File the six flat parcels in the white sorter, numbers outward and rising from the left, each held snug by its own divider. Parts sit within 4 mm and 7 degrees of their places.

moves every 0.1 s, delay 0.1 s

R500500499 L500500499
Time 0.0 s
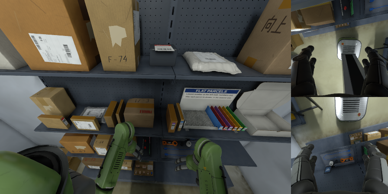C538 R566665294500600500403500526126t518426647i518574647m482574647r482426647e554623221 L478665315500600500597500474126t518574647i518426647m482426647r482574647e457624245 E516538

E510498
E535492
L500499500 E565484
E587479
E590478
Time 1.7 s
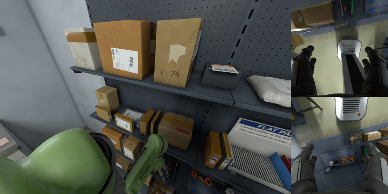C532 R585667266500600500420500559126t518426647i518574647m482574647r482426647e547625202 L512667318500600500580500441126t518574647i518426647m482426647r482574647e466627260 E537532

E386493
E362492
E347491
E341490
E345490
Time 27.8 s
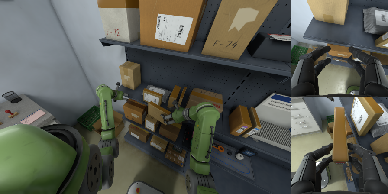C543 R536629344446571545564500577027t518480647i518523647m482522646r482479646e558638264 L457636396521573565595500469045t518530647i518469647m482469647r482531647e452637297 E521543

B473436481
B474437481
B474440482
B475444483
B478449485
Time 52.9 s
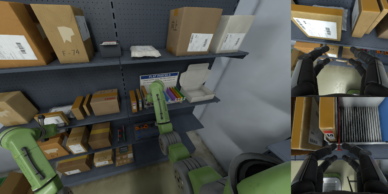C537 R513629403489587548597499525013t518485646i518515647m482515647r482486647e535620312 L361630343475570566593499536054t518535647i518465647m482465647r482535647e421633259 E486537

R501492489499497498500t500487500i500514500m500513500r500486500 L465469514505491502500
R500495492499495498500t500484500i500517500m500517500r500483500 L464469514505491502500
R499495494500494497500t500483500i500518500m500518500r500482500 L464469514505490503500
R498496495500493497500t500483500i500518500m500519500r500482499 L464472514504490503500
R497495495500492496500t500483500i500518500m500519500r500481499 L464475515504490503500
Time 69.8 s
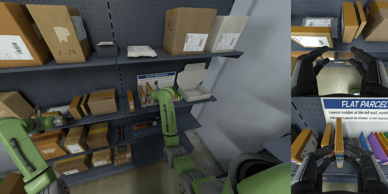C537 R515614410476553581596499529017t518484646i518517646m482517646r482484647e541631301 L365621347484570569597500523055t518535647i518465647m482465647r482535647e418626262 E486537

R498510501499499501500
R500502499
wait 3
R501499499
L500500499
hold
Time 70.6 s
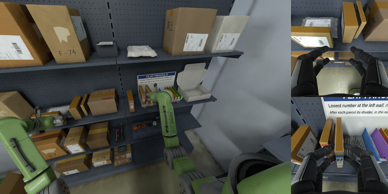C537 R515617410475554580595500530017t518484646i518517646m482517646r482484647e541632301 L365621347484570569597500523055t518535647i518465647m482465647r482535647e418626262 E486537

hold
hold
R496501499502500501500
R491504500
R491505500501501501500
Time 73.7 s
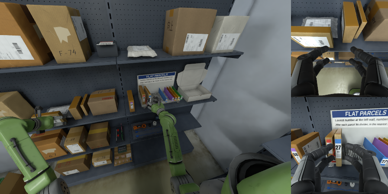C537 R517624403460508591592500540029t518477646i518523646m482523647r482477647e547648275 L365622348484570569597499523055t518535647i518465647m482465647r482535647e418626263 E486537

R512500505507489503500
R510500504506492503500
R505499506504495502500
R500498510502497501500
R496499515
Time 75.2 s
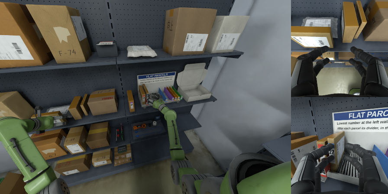C537 R514626418450500586586500550029t518477646i518523646m482523647r482477647e548643289 L365622347484570569597500523055t518535647i518465647m482465647r482535647e418626262 E486537

hold
R503495491
R505492484499500500500t500502500i500498500m500497500r500503500
R507492485497501499500t500508500i500493500m500495500r500506500
R509494491495501497500t500504500i500491500m500495500
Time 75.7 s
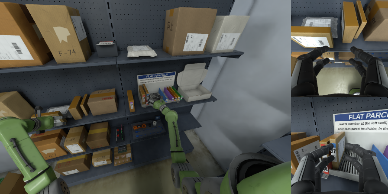C537 R516623414451503587587500549021t518482646i518519646m482520647r482481647e549644285 L365622347484570569597500523055t518535647i518465647m482465647r482535647e418626262 E486537

R513495497492502496500t500505500i500496500m500495500r500506500
R517495500488504495500t500504500i500496500m500495500r500505500
R519495501485505493500t500501500i500499500m500499499r500502499
R521495501484505492500t500504499i500493498m500493498r500507497
R522495500484505493500t500501500i500499500m500498500r500501500
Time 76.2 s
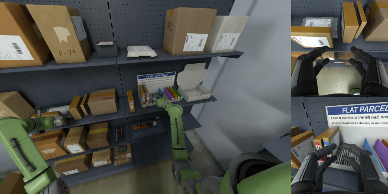C537 R525622414458526587590501544012t518486646i518513646m482515646r482487646e550641290 L365622347484570569597500523055t518535647i518465647m482465647r482535647e418626262 E486537

R521496500483505493500t500502499i500498499m500498499r500503499
R520496500483504493500t500505498i500494498m500494498r500507498
R520496501483504493500t500501500i500499500m500499500r500501500
R519497502483505493500t500502500i500496499m500496499r500503499
R519497502483505493500t500497502i500504502m500503502r500495502
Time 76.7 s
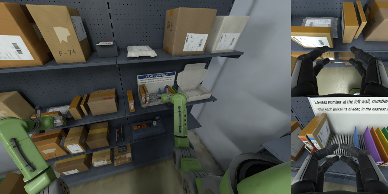C537 R536621415470556577594502535004t518489645i518509645m482510645r482491645e552630303 L365622347484570569597500523055t518535647i518465647m482465647r482535647e418626262 E486537

R519499503482505493500
R520502505482504494500
R519505508483504494500
R519509510484504494500
R516510509487504495500m500501500
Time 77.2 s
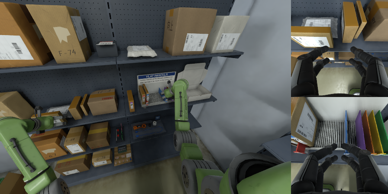C537 R547625419484582555596500527009t518487647i518512646m482512646r482487646e553615317 L365622347484570569597500523055t518535647i518465647m482465647r482535647e418626262 E486537

R512510507490503497500
R507511505494502498500
R503510504497501499500
R500506501
hold
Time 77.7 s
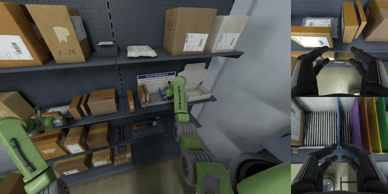C537 R550630421488587548597500524009t518487647i518512646m482513646r482487646e554609321 L365622347484570569597500523055t518535647i518465647m482465647r482535647e418626262 E486537

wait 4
R500499499
hold
hold
R500505498
R500510497
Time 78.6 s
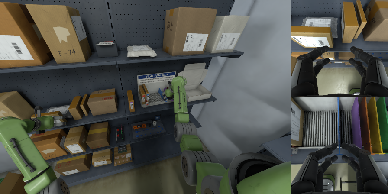C537 R550631421488587548597500524009t518487647i518512646m482513646r482487646e553610321 L365622347484570569597500523055t518535647i518465647m482465647r482535647e418626262 E486537

R500512497
R501510498
R500507500
R500504502
hold
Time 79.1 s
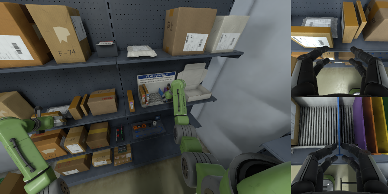C537 R549636421488587548597500524009t518487647i518512646m482513646r482487646e553612320 L365622347484570569597500523055t518535647i518465647m482465647r482535647e418626262 E486537

R500500500
hold
Rt500506500i500495500m500495500r500505500
Rm500500501
Rt500506500i500495500m500501500r500499500
Rt500501499i500499499m500498499r500501499
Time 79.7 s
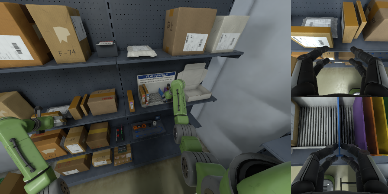C537 R549636422488587548597500524002t518492647i518509647m482513647r482489647e553612320 L365622347484570569597500523055t518535647i518465647m482465647r482535647e418626262 E486537

Rt500510495i500485493m500482493r500516493
Rt500518490i500474485m500471485r500527486
Rt500520489i500473484m500471484r500528484
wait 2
R500492498t500518490
R500484496501500500500
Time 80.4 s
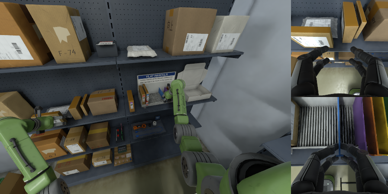C537 R549635422488587548597500524000t518493646i518507646m482511647r482490646e553611320 L365622347484570569597500523055t518535647i518465647m482465647r482535647e417626262 E486537

R499481494502500500500
R496483492503500500500
R490487491503500500500
R484491491503500500500t500521488i500471482m500468481r500532481
R474497490t500523486i500468479m500465478r500535478
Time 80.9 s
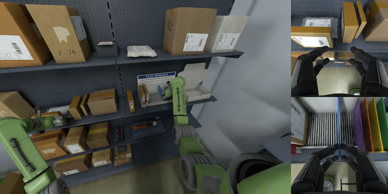C537 R545628418488585552597499524000t518493646i518507646m482511647r482490646e551613318 L365621347484570569597500523055t518535647i518465647m482465647r482535647e417626262 E486537

R465499490t500526484i500465475m500462474r500538474
R456500489t500525484
R453500487
R455500488i500465476
R462499490
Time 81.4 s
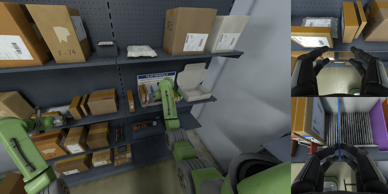C537 R523628413488584552597498524000t518494646i518507646m482511647r482490646e540615315 L365622347484570569597500523055t518535647i518465647m482465647r482535647e418626262 E486537

R472501492
R483502495
R493501498
R499500499
hold
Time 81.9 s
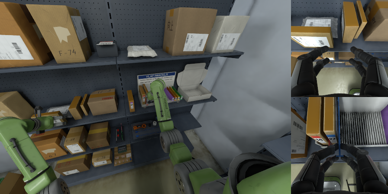C537 R514629411488585552597499524000t518494646i518507646m482511647r482490646e536616313 L365622347484570569597500523055t518535647i518465647m482465647r482535647e418626262 E486537

hold
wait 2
R500500499
R499501501
R499502502
R499503501
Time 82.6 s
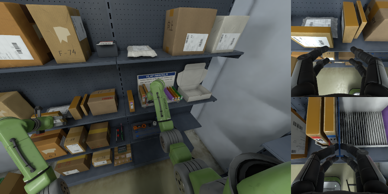C537 R513629412488585552597499524000t518494646i518507646m482511647r482490646e536616314 L365622347484570569597500523055t518535647i518465647m482465647r482535647e418626262 E486537

R500505500500500501500t500519490i500472484m500469482r500531482
R500505499t500517491i500474485m500471483r500529484
R501505499t500519489i500472483m500468481r500531481
R501505499500500500500t500518490i500474485m500471483r500529483
R501505499499500500500
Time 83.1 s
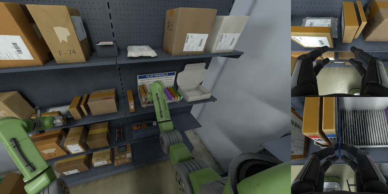C537 R513632412488585552597499524000t518494646i518507646m482511647r482490646e536617313 L365622347484570569597500523055t518535647i518465647m482465647r482535647e418626262 E486537

R501505499
R501504500499500500500
R501505500498500499500
R501504500497500499500
R500503500
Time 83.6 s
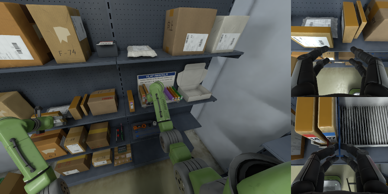C537 R513635412488587548597499525000t518494646i518507646m482511647r482490646e535616314 L365622347484570569597500523055t518535647i518465647m482465647r482535647e418626262 E486537

hold
hold
hold
Rt500512493i500481490m500478489r500521489
Rt500504499i500494498m500493498r500506498
Rt500499500i500501500m500501500r500499500
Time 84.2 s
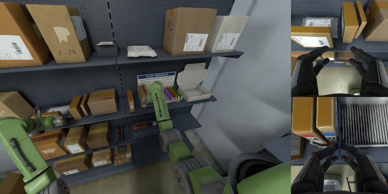C537 R513636412489587548597499524000t518492647i518508646m482511647r482490647e535616314 L365622347484570569597500523055t518535647i518465647m482465647r482535647e418626262 E486537

Rt500499500i500501500m500502500r500498500
Rt500499500i500502500m500503500r500497500
Rt500498499i500502499m500504500r500497500
Rt500497499i500503499m500504500r500496500
Rt500497500r500498500
Rt500497500i500502500m500499500
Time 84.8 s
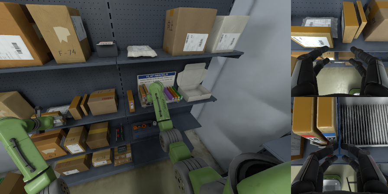C537 R513636412488587548597499524007t518489646i518512646m482515647r482486646e535616314 L365622347484570569597500523055t518535647i518465647m482465647r482535647e418626262 E486537

Ri500502501m500499500
Rt500498500
hold
hold
hold
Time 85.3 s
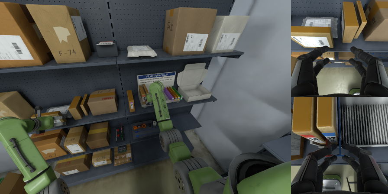C537 R513636412488587548597499524012t518486646i518514646m482515647r482486647e535616314 L365622347484570569597500523055t518535647i518465647m482465647r482535647e418626262 E486537

E507499
E529498
E562496
E594494
E616492
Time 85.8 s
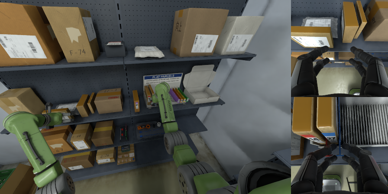C536 R540636409496587549600499510012t518486646i518514646m482515647r482486647e548616309 L384622367495570571600500508055t518535647i518465647m482465647r482535647e424627274 E495536

E619492
E604493
E573495
hold
hold
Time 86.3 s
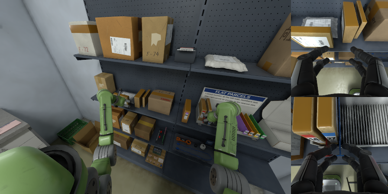C534 R630637362522587544590499456012t518486646i518514646m482515647r482486647e584617273 L475623408533570563589500454055t518535647i518465647m482465647r482535647e460627309 E527534

hold
hold
hold
hold
R500498497 Lt500501500
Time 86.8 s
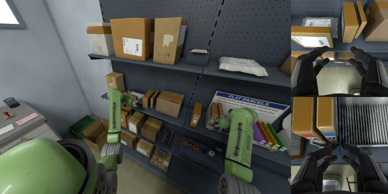C534 R632637360523587544589499454012t518486646i518514646m482515647r482486647e584617271 L479623409534570562588500452055t518535647i518465647m482465647r482535647e462627310 E528534

R499491495 L502501499503500499500t500506500i500494500m500494500r500506500
R496484491e501499502 L505503500507500496500e501504496
R493481485e501499502 L508505500511500494500e501518483
R491483481 L510505501515500492500
R491489478 L511506502516500491500
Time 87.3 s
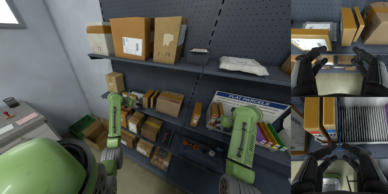C534 R630629354523587544589499454012t518486646i518514646m482515647r482486647e584617270 L482624410539558571588500452066t518541647i518459647m482459647r482541647e462633303 E528534

R492495477501500500500 L512506504517500491500
R493501474502499499500 L512507505517500491500
R494505471503499499500 L512508506517499491500
R495505473502499500500 L512508505517499491500
R496504479502499500500 L513507502518499491500
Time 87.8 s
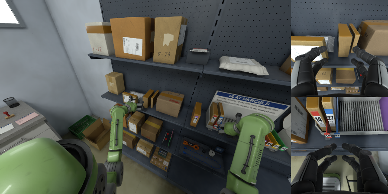C534 R626629341524585548589500455012t518486646i518514646m482515647r482486647e580625260 L489627414546527585588500453066t518541647i518459647m482459647r482541647e464643291 E528534

R497502489 L512508499516498491500
R499501496 L511508496514498492500
L509507495511498494500
L505505496508498496500
hold
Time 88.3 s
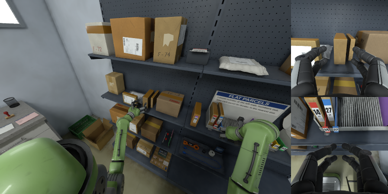C534 R626630339524584549590500456012t518486646i518514646m482515647r482486647e579626258 L493630413544502590590500456066t518541647i518459647m482459647r482541647e465648282 E528534

hold
hold
hold
Re499496499 L506498509e502492509
L512498519
L514498526
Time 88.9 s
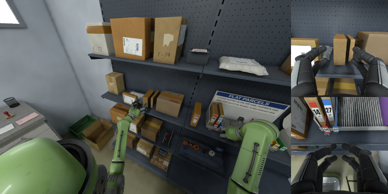C534 R626631339524584548590500455012t518486646i518514646m482515647r482486647e579627257 L495631416544500590590500456066t518541647i518459647m482459647r482541647e466647286 E528534

L514501528500499500500
L513499525
L510499518
L505498508
hold
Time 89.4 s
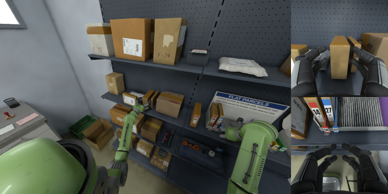C534 R625632338524584548590500456012t518486646i518514646m482515647r482486647e579627257 L502631429544500590590500456066t518541647i518459647m482459647r482541647e468644296 E528534

hold
Lt500497500i500503500m500503500r500497500
Lt500495500i500505500m500505500r500495500
Lt500495500i500505500m500505500r500495500
Lt500495500i500505500m500505500r500495500
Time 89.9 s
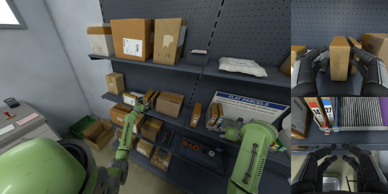C534 R626631339524584549590500456012t518486646i518514646m482515647r482486647e579627257 L502631429543500590590500457060t518538647i518462647m482462647r482538647e468644297 E528534

Lt500495500i500505500m500505500r500495500
Lt500495500i500505500m500505500r500495500
Lt500495500i500505500m500505500r500495500
Lt500501500i500501500m500501500r500495500
Lt500497499i500505499m500505499r500496499
Lt500493498i500510498m500510498r500491498
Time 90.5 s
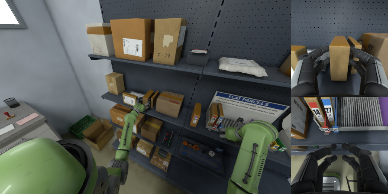C534 R625631339524584549590500456012t518486646i518514646m482515647r482486647e579627257 L502631429543500590590500457049t518532646i518467647m482467647r482532647e468644296 E528534

Lt500489498i500514497m500514497r500487497
Li500514497r500487497
Lt500491498
Lm500513497
hold
Rt500497500i500504500m500503500r500497500 L500498499
R498501498501497499500t500491500i500509500m500509500r500491500 L498491498501501500500
R496503496503493498500t500486500i500514500m500514500r500486500 L496482495
R494504494505489498500t500483500i500517500m500517500r500483500 L492471488503502501500
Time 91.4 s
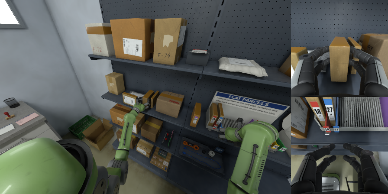C534 R624633338522582552592500462034t518474646i518524647m482525647r482476647e578629255 L501627428545500590590501455047t518531646i518469646m482469646r482531646e468643296 E528534

R493505492507486498500t500483500i500518500m500518500r500482500 L487463481504503501500
R493506491508484498500t500485500i500516500m500516500r500484500 L484457477505505502500
R493507491508484498500t500491500m500510500 L482455475506505502500
R493507493508484498500 L482455473506506502500
R492507494508484498500 L484458471505508501500
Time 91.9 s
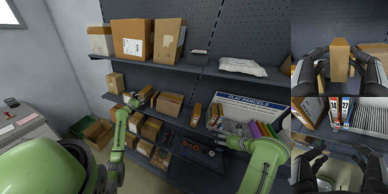C534 R621635336509574566599499487068t518457646i518542647m482542647r482458647e577636246 L493607417551495586586508449047t518531646i518469646m482469646r482531646e464643293 E528534

R492508494508483499500 L486463468503511501500
R492507493508483500500 L490472466501513502500
R492507493509484500500 L494481465500514503500
R493506493509484500500 L499490466499515503500
R492506493508483500500 L505499467498517502500
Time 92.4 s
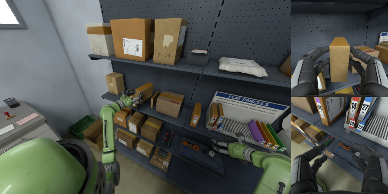C534 R615640333485562577598498521069t518457646i518542647m482542647r482457647e577640239 L489595397572498570570512429047t518531646i518469646m482469646r482531646e459642293 E528534

R492507493508483500500 L511506468498519502500
R492508494508483501500 L517513471498519503500
R491507495508483502500 L522518474499519503500
R491507495508484502500 L526522477500519502500
R490507495508484502500 L529524478500520502500
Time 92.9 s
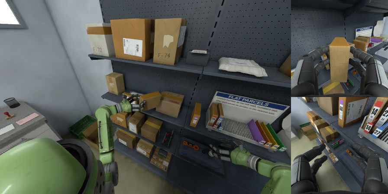C534 R610643330460550577587494549069t518457646i518542647m482542647r482457647e579641236 L501605383590504542542512410047t518531646i518469646m482469646r482531646e458642292 E528534

R489507496508483502500 L531526479501520502500
R488506497508483502500 L533527480501520501500
R487507499507483502500 L533529481501519501500
R486507500507483502500 L534529481501519502500
R483507503507484503500 L534530481501519502500
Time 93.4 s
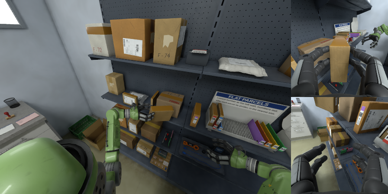C534 R603647330438538568570489571069t518457646i518542647m482542647r482457647e583640240 L517619373599507512511515402047t518531646i518469646m482469646r482531646e462642294 E528534

R480508505507484503500 L534530481501519501500
R478508507506484503500 L535530481500518501500
R479507508505486503500 L535530482501518501500
R483506506504489502500 L535531482501519501500
R489504503503493501500 L535530482501518501500
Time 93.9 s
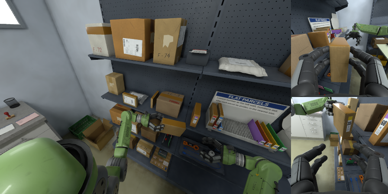C534 R591651333419528551549484586069t518457646i518542647m482542647r482457647e586637247 L538638362596510474473516405047t518531646i518469646m482469646r482531646e469641300 E528534

R494501501 L533528483501517501500
L529524484501515501500
R499499498500500500500 L522518487501511501500
R500499498 L514512491501507500500
L506505495
